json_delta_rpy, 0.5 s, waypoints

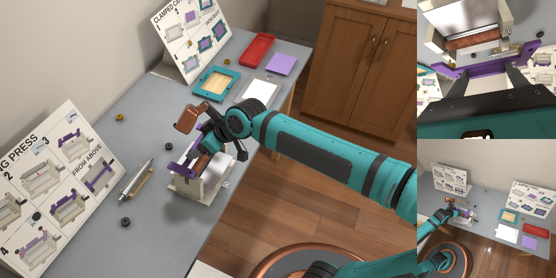R 529 -90 979, 63 -1 -78, 0 100 0, 79. Camera 176 519 1795, 31 -59 -75, -89 -46 -1

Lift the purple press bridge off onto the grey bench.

{"arm": {"position": {"x": 17.1, "y": 146.1, "z": 3.7}, "rotation": {"roll": 0.2, "pitch": -0.2, "yaw": 0.2}, "grip": 0.63}}
